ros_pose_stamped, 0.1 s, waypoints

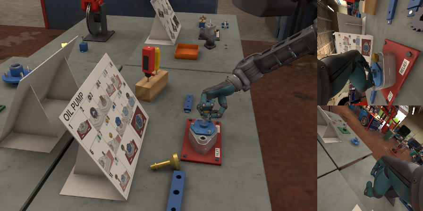R 441 -417 388, 1 -1 -100, 100 2 1, 13, tips 17 27 107, 17 67 108, 6 43 74, -10 41 66. L 375 484 86, 38 64 -67, -86 51 0, 0, tips 17 -35 106, 19 -56 108, 6 -43 69, -10 -41 60. Base. Camera 713 1297 655, -17 -84 -52, -98 19 1
right_pose: {position: {x: 0.4407, y: -0.4174, z: 0.3880}, orientation: {x: 0.701, y: 0.713, z: 0.000, w: 0.004}}
right_gripper: {position: 0.0125}
right_thumb: {thumb_x: 0.0172, thumb_y: 0.0274, thumb_z: 0.1066}
right_index: {index_x: 0.0173, index_y: 0.0665, index_z: 0.1077}
right_middle: {middle_x: 0.0064, middle_y: 0.0433, middle_z: 0.0743}
right_ring: {ring_x: -0.0099, ring_y: 0.0405, ring_z: 0.0659}
left_pose: {position: {x: 0.3753, y: 0.4837, z: 0.0862}, orientation: {x: -0.451, y: 0.794, z: 0.201, w: 0.355}}
left_gripper: {position: 0.0000}
left_thumb: {thumb_x: 0.0170, thumb_y: -0.0347, thumb_z: 0.1063}
left_index: {index_x: 0.0186, index_y: -0.0558, index_z: 0.1078}
left_middle: {middle_x: 0.0062, middle_y: -0.0435, middle_z: 0.0687}
left_ring: {ring_x: -0.0100, ring_y: -0.0413, ring_z: 0.0604}
base: {forward: 0.0000, left: 0.0000, turn_left: 0.000}

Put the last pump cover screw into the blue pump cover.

right_pose: {position: {x: 0.4409, y: -0.4174, z: 0.3880}, orientation: {x: 0.701, y: 0.713, z: 0.000, w: 0.004}}
left_pose: {position: {x: 0.3750, y: 0.4844, z: 0.0747}, orientation: {x: -0.451, y: 0.794, z: 0.201, w: 0.355}}
left_thumb: {thumb_x: 0.0172, thumb_y: -0.0371, thumb_z: 0.1054}
left_index: {index_x: 0.0186, index_y: -0.0540, index_z: 0.1069}
